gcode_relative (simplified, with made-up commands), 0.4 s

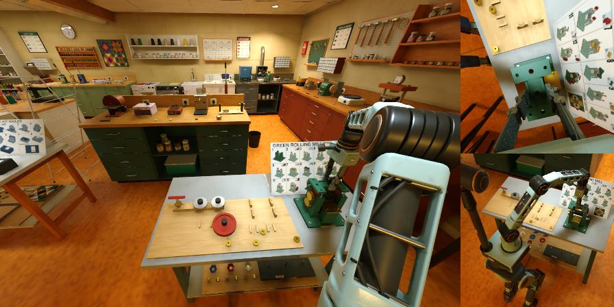R 553 -248 208, 1 0 -100, 99 16 1, 40. Base. Camera 10 143 678, 84 8 -54, 9 -100 0

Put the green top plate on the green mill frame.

G91 G1 X0.8 Y-11.3 Z-7.7 A0.6 B0.1 C0.0 S26.4
